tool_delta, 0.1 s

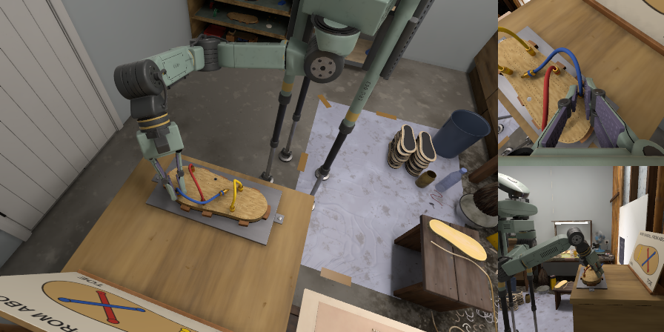R -140 539 300, 24 82 -53, -91 0 -41, 11. Camera 1438, 4 82 56, 100 -5 0

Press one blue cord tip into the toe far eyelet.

R500500500500500500512
